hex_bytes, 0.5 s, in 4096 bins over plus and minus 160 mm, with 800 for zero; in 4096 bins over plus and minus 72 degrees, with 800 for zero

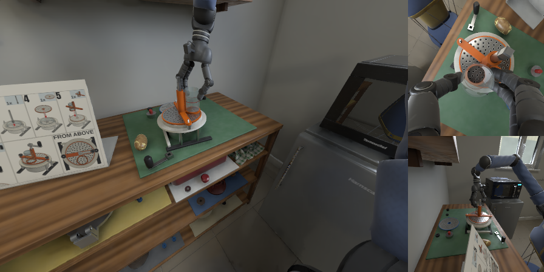R -46 198 547, -18 95 -24, -84 -2 54, 51, tips 0 -36 176, 15 37 178, -15 37 178. Base. Camera 386, 0 61 79, 100 0 0

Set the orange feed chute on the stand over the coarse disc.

7FE7FF8048097F98039F880069686080091E838800928836800800800
